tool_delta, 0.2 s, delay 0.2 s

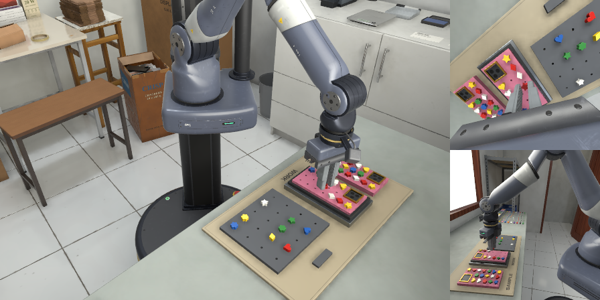R 230 579 666, 0 100 0, -89 -1 -45, 14. Base. Camera 1470, 0 59 81, 100 1 0

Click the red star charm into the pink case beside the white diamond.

R499500513501500502486 B500500500
